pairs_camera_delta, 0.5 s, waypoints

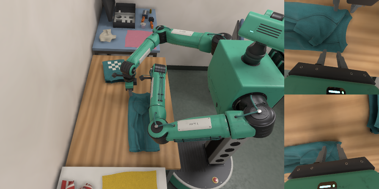R -75 -17 1255, 4 65 76, -2 -76 65, 36. L 64 -3 1239, -16 65 74, 7 -74 67, 35. Base. Camera 999, 5 -65 -76

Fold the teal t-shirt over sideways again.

R: position x=+0 y=+2 z=+2 | L: position x=-1 y=-10 z=+22 rotation rx=+1.4 ry=-2.0 rz=-3.7 | base forward=+0 left=+0 turn_left=+0.0
